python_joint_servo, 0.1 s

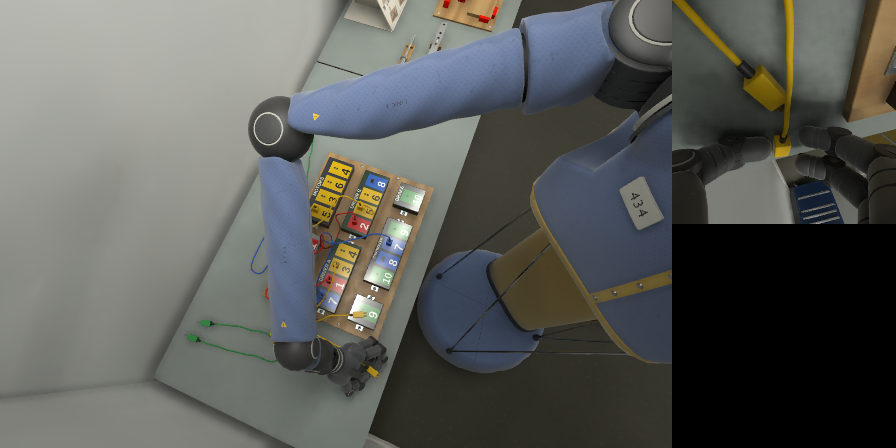R joints 74 24 -112 91 -54 15 -53, 584 27 860, -42 32 -85, -83 -52 21, 24, tips 0 -24 159, 15 23 160, -15 22 160. Torso joints 937. Base. Camera 607 -16 2005, -8 -31 -95, -92 38 -5
arm.servo_j([1.287, 0.412, -1.951, 1.589, -0.944, 0.270, -0.918])
arm.gripper.move(0.024)
arm.move_thumb(0.000, -0.024, 0.159)
arm.move_index(0.015, 0.023, 0.160)
arm.move_middle(-0.015, 0.022, 0.160)
torso.move(0.937)
base.move(0.000, 0.000, 0.000)

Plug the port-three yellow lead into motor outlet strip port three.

arm.servo_j([1.287, 0.411, -1.952, 1.587, -0.946, 0.272, -0.918])
arm.gripper.move(0.018)
arm.move_thumb(0.000, -0.018, 0.159)
arm.move_index(0.015, 0.018, 0.160)
arm.move_middle(-0.015, 0.017, 0.160)
